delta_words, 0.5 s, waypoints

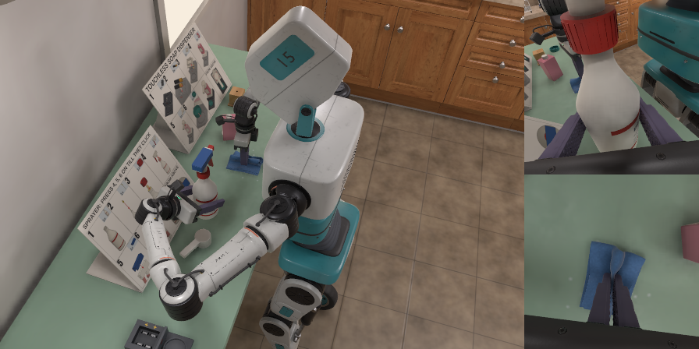R -24 1441 1281, 0 100 0, 19 0 98, 5. L -123 1297 1005, 57 52 64, 74 0 -67, 73. Base. Camera 1457, 2 76 64, 100 -3 0

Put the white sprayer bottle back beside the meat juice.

R right 20 down 2 away 32 tipright 1 close 5 L right 1 tipaway 0 close 10 B500500500
